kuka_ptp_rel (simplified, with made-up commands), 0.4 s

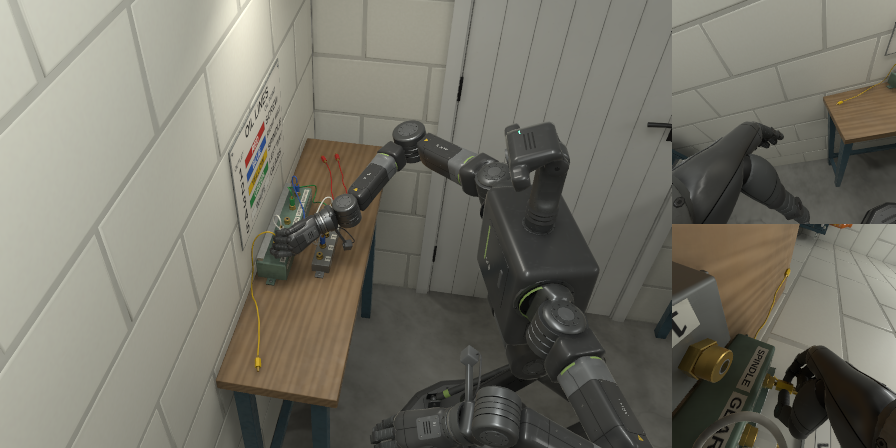R joints 75 61 -88 111 -3 -33 12, 599 -251 93, 87 -34 -35, 38 92 6, 0, tips 17 37 105, 18 58 107, 7 46 63, -10 43 55, -22 42 51. L joints 99 99 -65 115 107 -77 26, 346 403 257, 0 -35 -94, -100 0 0, 96, tips 15 12 123, 21 -106 124, 4 -106 125, -13 -107 122, -28 -104 102. Torso joints 283. Base. Camera 522 955 1296, -6 -73 -69, -100 8 0

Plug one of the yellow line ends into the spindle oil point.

R: PTP_REL {A1 -0.60, A2 -0.33, A3 -0.02, A4 -0.57, A5 -0.67, A6 0.12, A7 0.10}
R: GRIP(0.0)
R: SET_thumb({thumb_x -2.3, thumb_y -0.7, thumb_z 1.0})
R: SET_index({index_x -0.1, index_y -0.5, index_z -1.9})
L: PTP_REL {A1 0.01, A2 -0.08, A3 0.05, A4 0.01, A5 -0.04, A6 -0.05, A7 0.10}
